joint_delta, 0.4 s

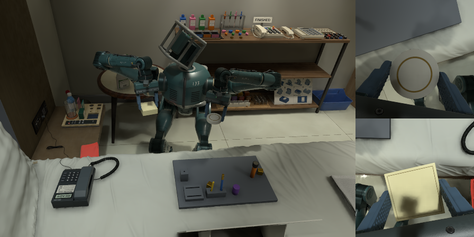R joints 141 46 -103 110 122 -89 -144, 389 -160 835, 24 12 -96, 46 -89 1, 74. L joints 132 48 -96 114 115 -93 49, 392 168 808, 24 -7 -97, -30 -95 -1, 73. Torso joints 14. Base. Camera 1454 69 1547, -81 -6 -59, -10 99 4

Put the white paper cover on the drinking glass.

R500500500500500500500498 L502497505505507500510499
